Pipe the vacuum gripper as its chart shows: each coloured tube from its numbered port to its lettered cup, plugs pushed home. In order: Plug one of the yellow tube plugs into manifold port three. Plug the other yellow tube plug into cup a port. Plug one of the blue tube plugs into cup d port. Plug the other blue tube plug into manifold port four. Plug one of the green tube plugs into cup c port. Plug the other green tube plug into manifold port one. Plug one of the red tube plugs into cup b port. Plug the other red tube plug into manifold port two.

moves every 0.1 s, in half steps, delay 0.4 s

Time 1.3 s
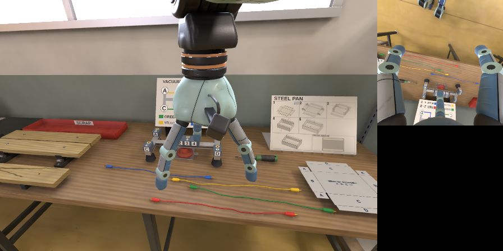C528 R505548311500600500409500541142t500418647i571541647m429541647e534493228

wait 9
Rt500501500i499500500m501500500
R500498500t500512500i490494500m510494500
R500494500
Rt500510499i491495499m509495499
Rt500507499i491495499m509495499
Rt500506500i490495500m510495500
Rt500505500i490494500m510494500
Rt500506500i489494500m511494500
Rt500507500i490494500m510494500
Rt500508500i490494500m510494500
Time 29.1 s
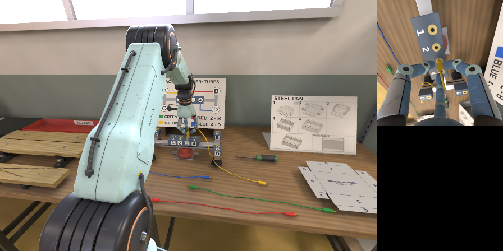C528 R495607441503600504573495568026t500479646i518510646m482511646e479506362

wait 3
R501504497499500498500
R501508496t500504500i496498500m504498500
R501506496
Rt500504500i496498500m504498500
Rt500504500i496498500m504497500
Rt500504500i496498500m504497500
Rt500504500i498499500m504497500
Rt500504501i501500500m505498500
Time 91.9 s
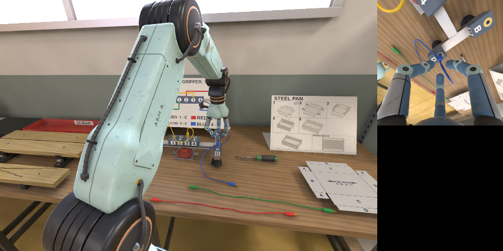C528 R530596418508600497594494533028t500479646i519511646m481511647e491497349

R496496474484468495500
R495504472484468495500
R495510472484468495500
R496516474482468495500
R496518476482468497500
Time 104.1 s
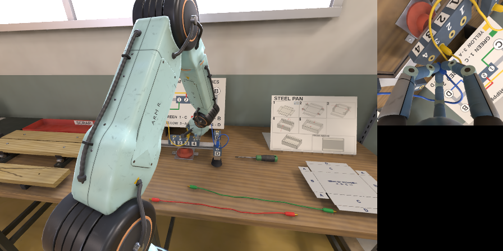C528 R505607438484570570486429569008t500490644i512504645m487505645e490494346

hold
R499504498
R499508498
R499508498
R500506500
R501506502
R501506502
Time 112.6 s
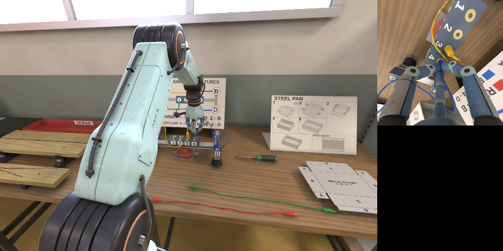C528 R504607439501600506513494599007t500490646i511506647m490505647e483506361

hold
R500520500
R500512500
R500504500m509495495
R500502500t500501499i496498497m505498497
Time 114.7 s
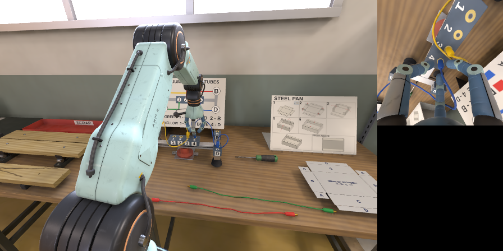C528 R504606439501600505512495599029t500478646i520512646m481511646e483506360

R505456482488524514500i499499500
R506464468489528516500i498498499
R508482455489530516500
R508498449487530517500
R508512449487530517500
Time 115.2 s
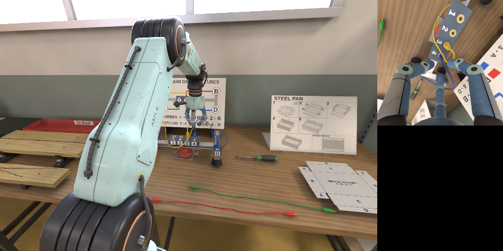C528 R504594437494600500524501597030t500478646i521513648m481511646e485503358

R508520453487530517500i499500500
R508524453486530515500
R508528453486530515500
R508528453489530516500
R508528455489530516500
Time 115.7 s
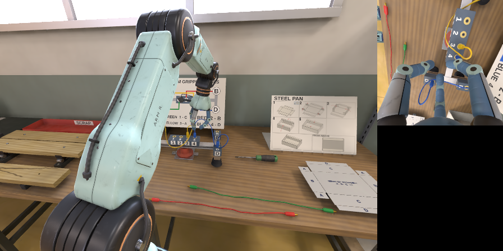C528 R506593424478597493549517586028t500478646i520511647m481511646e490500353

R507530458488530514500
R506532460488528514500
R505534458488530514500
R505534458488530514500
R505534458489530516500
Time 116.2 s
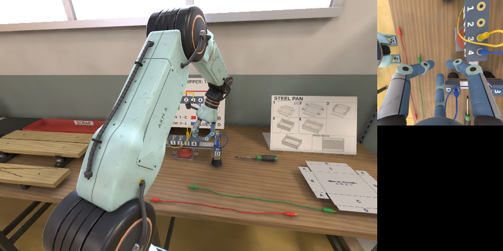C528 R508601412462592491567534566028t500478646i519511647m481511646e496500351

R507536458487530517500
R506536460488530514500
R504536461488530514500
R504536461489530516500
R504536461489530516500
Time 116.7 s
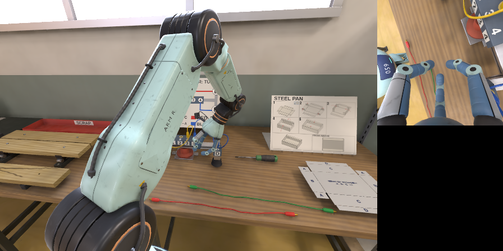C528 R509610400446584494576551541028t500478646i519511647m481511646e503503349

R505536463488530514500
R503538463488530514500
R500538462489530516500
R500538462489528516500
R498536469491522511500
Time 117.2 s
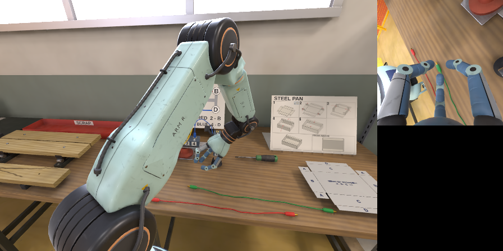C528 R510620390434575502575565512028t500478646i519511647m481511646e512507348

R496532476494516506500
R496518487497510503500
hold
R500500500
hold
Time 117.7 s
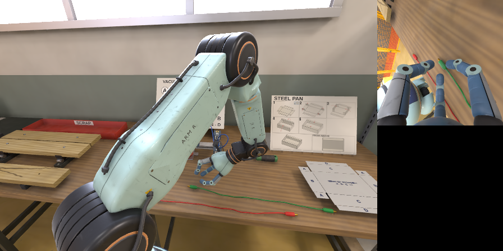C528 R509630382427567512567574490028t500478646i519511647m481511646e520513346

hold
R482518491500508500500
R467536483500516500500
R471534488
R480526498500504500500
R486520502
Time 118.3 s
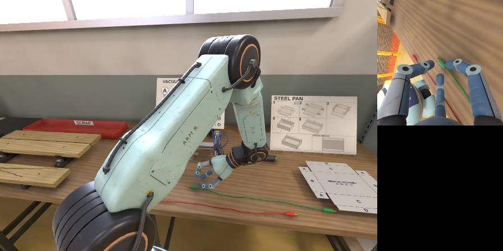C528 R508632381427567515566574487028t500478646i519511647m481511646e521513346

R491516503
R494508502
Rm500501501
R497504499m500502501
Ri502504501
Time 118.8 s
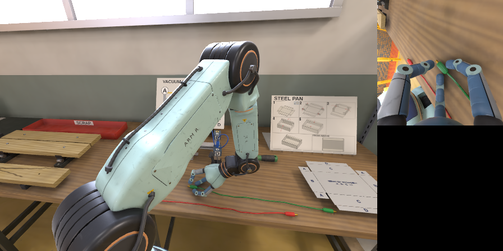C528 R503639380428567519565574484027t500478646i518509646m481510646e521516348

Rm499503501
Ri502505502m499504502
Ri502506502
R498504501m498505502
Ri502507502
R499500503498498501500m497506502
R499496503498496501500t500505500i497502501m503501501
R501500502i496500501m504499500
R502506499t500505500i496498500m505497500
R504508499t500504500i496497500m504497500
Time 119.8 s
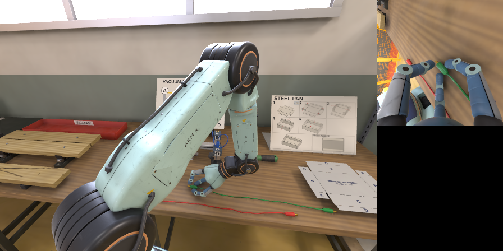C528 R502639380428567518565574484026t500478646i519509646m482509646e521516348

R504508499t500503499i496498498m505497498
Rt500506498i492497497m508496496
Rt500505498
Rt500504498i492499497m507498497
hold
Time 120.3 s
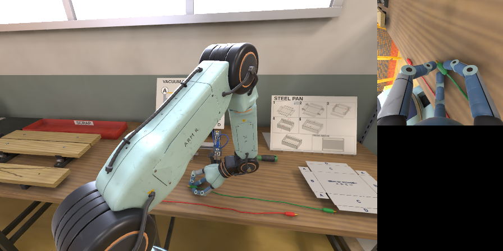C528 R503639380428567517565574484015t500485646i515506646m486506647e521517349

Rm508498497
Rt500501500
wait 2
R500496500
R500492500
R500486500m508499496
R500482500
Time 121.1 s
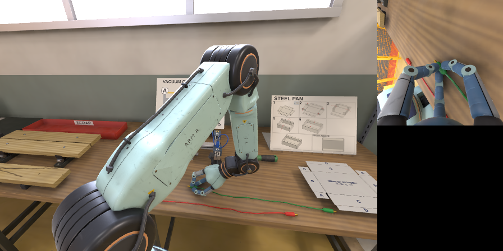C528 R503640380428567517565574484009t500489645i513504645m488504646e522517349

R500478500
R500474500
R500470500
R500470500501500502500
R500480500
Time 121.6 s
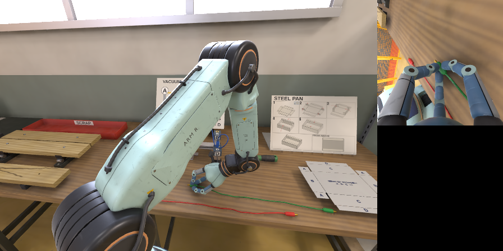C528 R503636380428567517565574484009t500490645i513504645m488505646e520514347

hold
hold
hold
R473500507i491499496m509498496
R445498512m510498496
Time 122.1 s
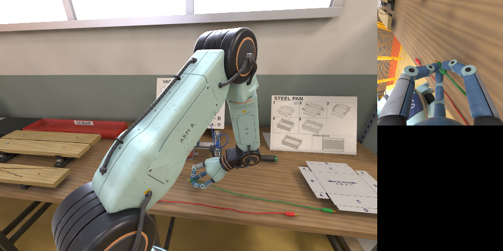C528 R503630380427567517565575484009t500490645i513504645m488505645e518510345

R425496516
R414496520500498500500
R406496520
R406496520
R406496520
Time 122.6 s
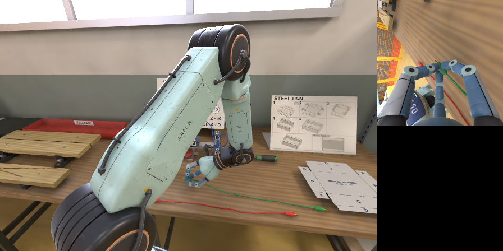C528 R493629382427567517565575485009t500490645i513504645m488505646e513508348

R406496520502500499500
R408496520
R404494521500498500500
R408496520m510499496
R410496521
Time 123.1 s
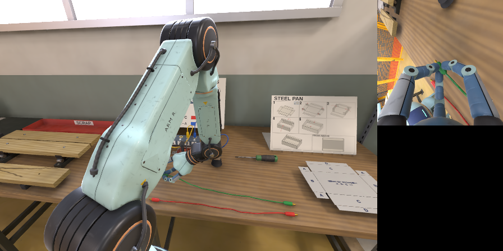C528 R467628388427567516565574485009t500490645i513504645m488505646e497504354

R416496519500500500500
R423496517i490499496
R434496516m510498495
R446494514502500499500
R471484514503496489500
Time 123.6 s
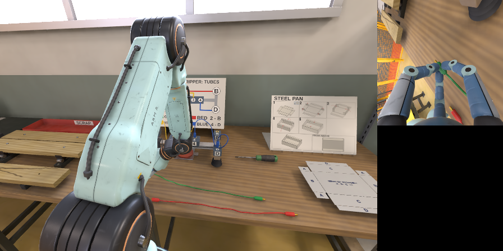C528 R442627394427567515566574486009t500490645i513504645m488505646e481503358

R494472515505492477500
R505468515505488471500m510499496
R506472517506486468500
R507474521508488466500
R507476521507488464500m510499495
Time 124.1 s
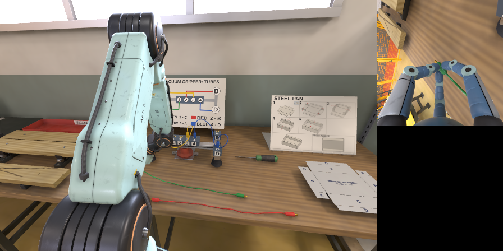C528 R430624398433573514572569489009t500490645i513505645m488505646e471498355

R507476523507486464500
R507478521506486467500
R506478523506488467500
R506478523507488464500
R506478523507486464500
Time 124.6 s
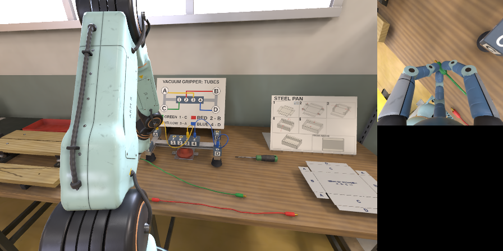C528 R433617403457590512590543503009t500490644i513505646m488505645e464490345

R507480523505486465500
R507482523505488465500
R507482523507488464500
R507482523507486464500i490498495
R507482523505486465500
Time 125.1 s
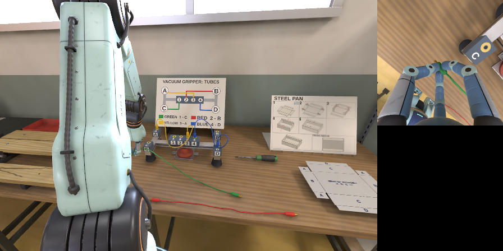C528 R435612409486598514598512516009t500490644i513505646m488505645e458487341

R507484523505488465500t500499500
R508484525508488466500
R508484525508486466500
R508484525507486464500
R508486525507488464500t500503499i492498497m508497497
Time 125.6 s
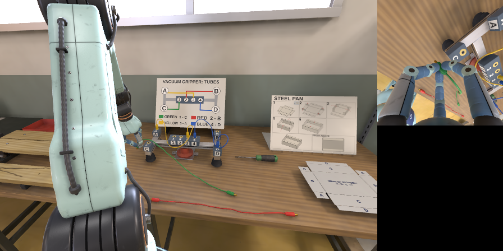C528 R438607415516597520594479527009t500490644i513504645m488505645e451488342

R508488525507488464500
R508490525507486464500t500502499
R508492525506486467500i491498496m509498496
R510502524505490471500
R509510520505492477500
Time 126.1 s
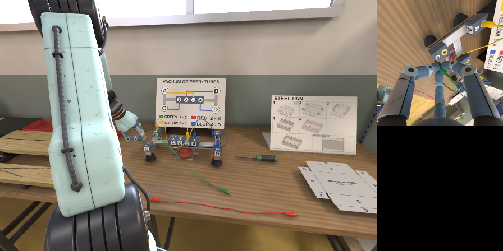C528 R441602422543585530578449535009t500490644i513504646m488504646e444492344

R504508513504494486500m510499496
R501502504
hold
hold
hold
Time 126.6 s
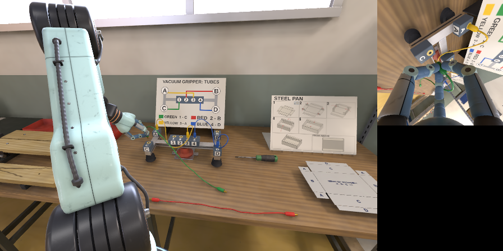C528 R444602428558572538561431539008t500490644i513504646m488504646e439498349

hold
Rm510500495
R500502500
R500508500497500499500
R501514502497498499500t500500501
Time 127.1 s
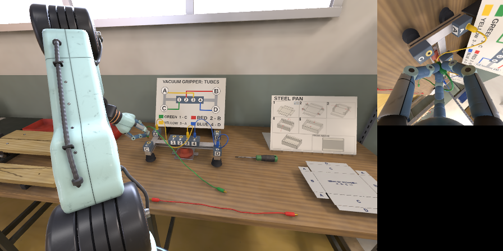C528 R444602428558572538561430539008t500490644i513504646m488504646e439498349

R501518502497498499500
R503518501497498499500
R500516500m510500496
R500514500t500500499
R500510500
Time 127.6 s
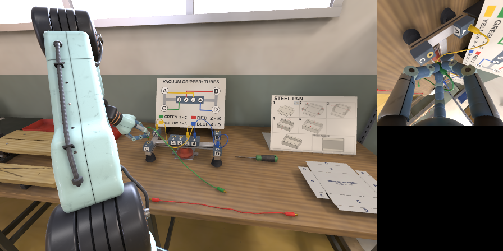C528 R444605428559572537560431540008t500490644i513504646m488505645e438499350

hold
Ri490499495
hold
Rt500500501
hold
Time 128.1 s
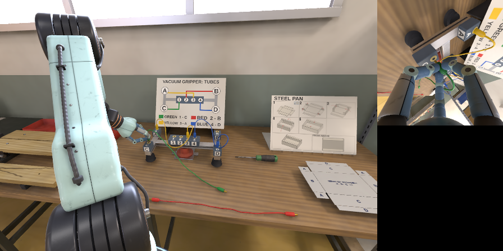C528 R444608428559572537559431541008t500490644i513504646m488505645e437501352

hold
hold
R497502499
R496504499502500499500
R496506501
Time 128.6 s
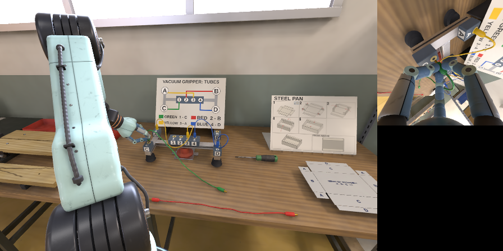C528 R444608428559572537559431541009t500490645i513505645m488505645e437501352

R500506500
R502504499
R502504499
hold
Ri490498496m510500496
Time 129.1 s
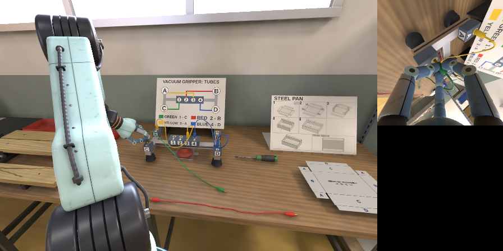C528 R444609428559572538559430540009t500490645i513505645m488505645e437502352

hold
Rt500501499i492498497m508497497
hold
hold
Rm508497496
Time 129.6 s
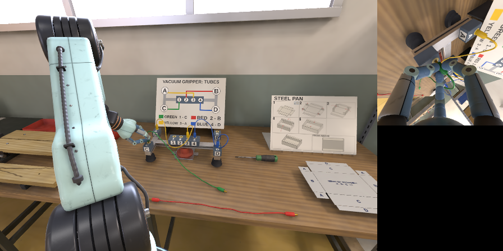C528 R444609428559572538559430541009t500490645i513505645m489506645e437502352

hold
Rt500502499i490497495m510497495
R498502501501500497500
Ri489497495m511497495
R501502502497500505500
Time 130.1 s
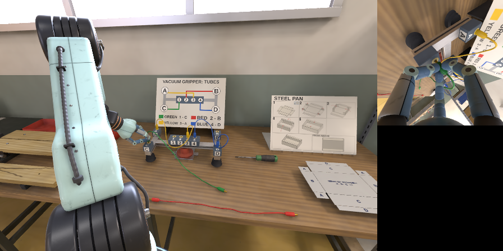C528 R444609428559572538559430540008t500491644i513505645m488504646e437502352

R501502502494500502500
R499504503493500492500
R494506502500500487500m511498494
R495508497511500490500
R500506494516500499500
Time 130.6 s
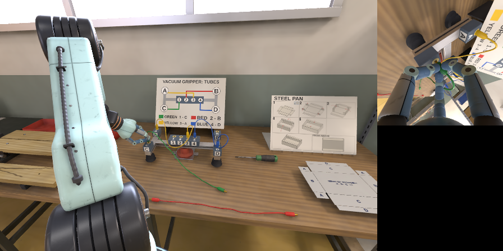C528 R444609428559572537559431541007t500491644i513504645m488504646e437502353

R506504494513500513500m511497495
R508502499499500517500
R506502504485500513500t500499500
R500502506484500503500
R497504505491500490500i489497495
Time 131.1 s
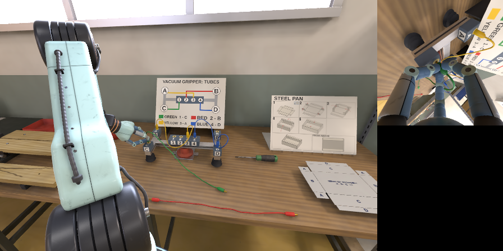C528 R443610428560568542558427536007t500492643i513504645m489505645e435502352

R496506501500500487500t500502499i490497495m510496495
R497506499504500494500
R501504497504500501500
Rt500501500
hold
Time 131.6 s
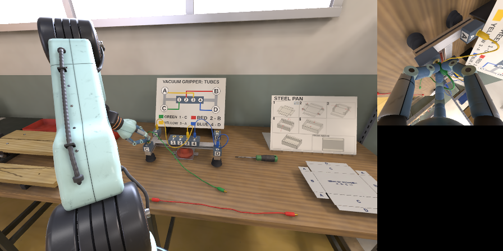C528 R443610428560571536558430541007t500491643i512505645m488505645e436503353

R500502500
hold
hold
hold
Ri495499498m505499498
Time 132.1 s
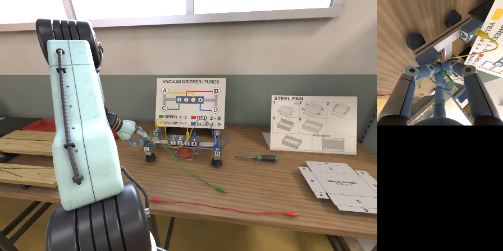C528 R443610428560570538558429540007t500492643i512505645m488504645e436503353

Rt500501500i499500500m501500500
Rt500498500i502501500m498501500
Rt500495500i503502500m497502500
Rt500494501i504502500m496502500
Rt500496500m497502500
Rt500495501i502502500m498502500
Rt500494502i501502501m498503501
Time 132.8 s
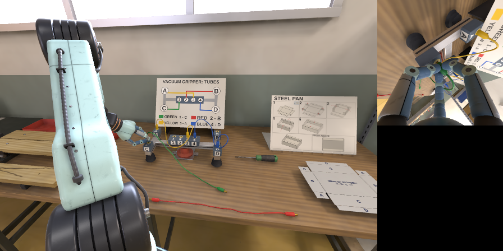C528 R443611428560570538558429540010t500491643i514505645m486505646e436503353

Rt500494502i501503501
R500498500t500496502m499502501
R500496500496500506500
R503494501489500518500t500498501
R505492503485502526500
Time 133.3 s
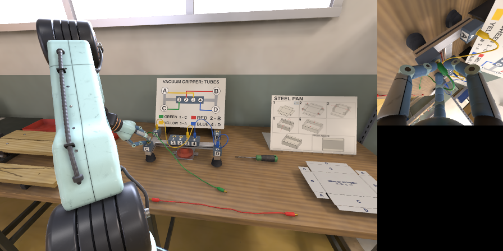C528 R444611428560570538558429540022t500483645i517508646m483509646e436503353

R505490503482502529500
R503492503482500529500
R504492505482500529500
R506492504482502529500
R506492506484502528500
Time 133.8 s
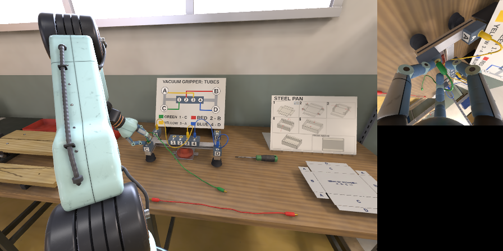C528 R444610428550581531567441545025t500479646i518510646m482510647e442499352

R508494506484502528500
R508494504482500527500
R508496504482500529500
R506496504482502529500
R504496505486502521500
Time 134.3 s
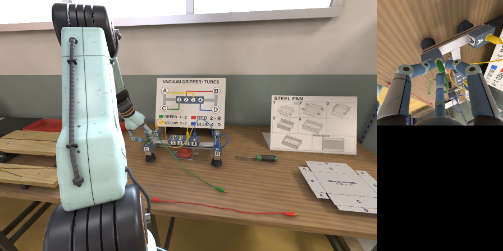C528 R444608429527595517580468552025t500479646i518510646m482510647e450497352

R503498503493500511500
hold
hold
R499504498502500499500
R501506497t500505500i496498500m504498500
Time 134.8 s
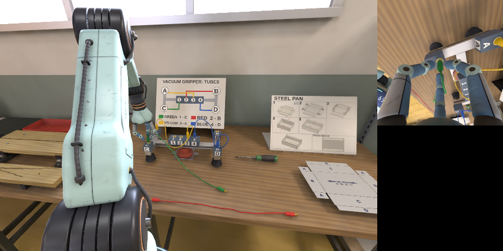C528 R445607430505600503584494554025t500479646i518510646m482510647e456499355

hold
Rt500505500i496498500m505498500
Rt500505500i496498500m505498500
Rt500505500i496498500m505498500
Rt500505500i496498500m505497500
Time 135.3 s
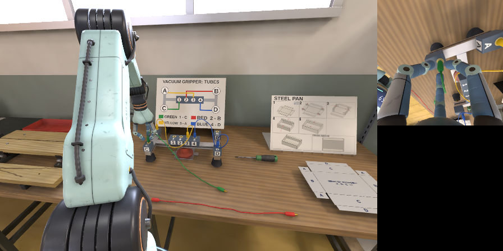C528 R446607429504600503584495554022t500482647i516509647m484509647e456499355

Rt500503500i499500500m500500499
Rt500513493i483490490m518490489
Rt500526483i468482474m532481473
Rt500533474i460477460m540476460
Rt500528480i465480468m535479468
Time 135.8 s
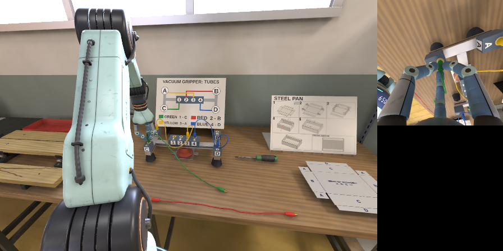C528 R446607429504600503584495554011t500488647i513507647m488507648e456498355

Rt500523485i470482476m530483476
R499506498t500516490i473485480m526487480
R497508499t500516490i472485479m527486479
Rt500513493i476487484m523489484
R498510501t500509495i481490488m519491488
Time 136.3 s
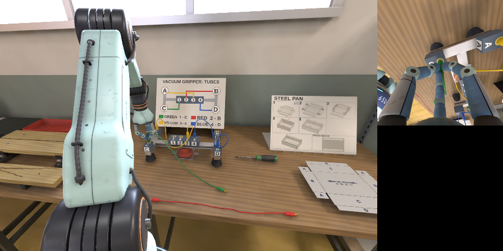C528 R446607429504600503584494554001t500495643i510505646m491503645e456498355

R498512501t500505497i486493492m514494492
R500516500t500501500i491495496m508497496
R500518500t500500501i493496496m507498497
R500522500
R500524500
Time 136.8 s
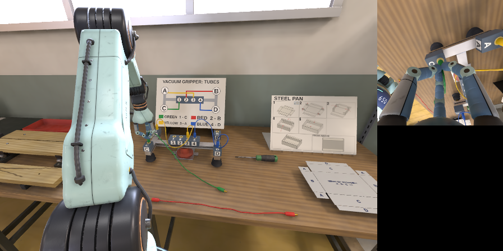C528 R445607429505600504584494554002t500495644i511506646m491503645e456498355

R500522500
R500526500
hold
hold
R501516502
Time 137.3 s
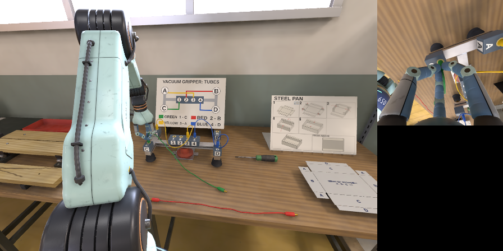C528 R445608429504600504584494554004t500493645i512506646m491503645e456499355

R501508502t500501499i492496497
R501506502t500498500i496498499m503501499
R501506502t500491501i502502500m496505500
R500504500t500487502i507505501m491508501
Rt500488502i508506501m491508502
R500500500t500493501i507505501m493505501
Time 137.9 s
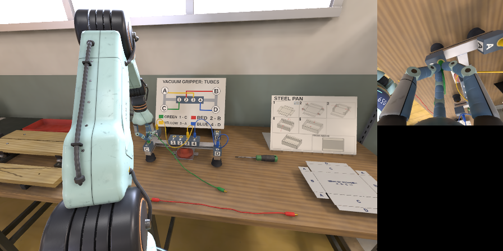C528 R445608429504600503584494554005t500492645i512506646m490503645e456499355

R500496500i503502500
Rm499501500
hold
hold
hold
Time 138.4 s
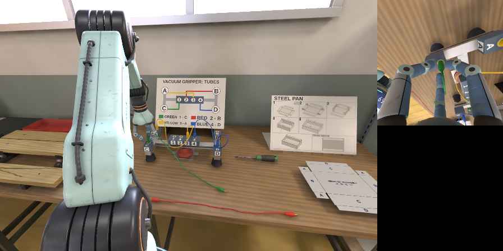C528 R445609429504600503584495554028t500478647i519511647m481511647e456499355

R500492500
R500482500
R500470500
R502460499500498500500
R506446498495490497500
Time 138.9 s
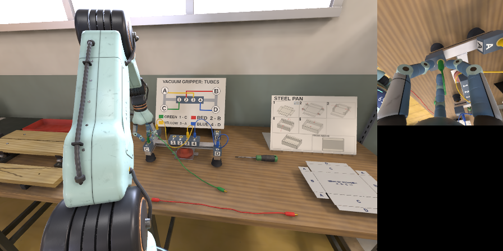C528 R445608429504600503584495554029t500478647i519511647m481511647e456499355

R511438494490482495500
R521438487487474494500
R530444477485470494500
R541452472483468493500
R548460467483468493500
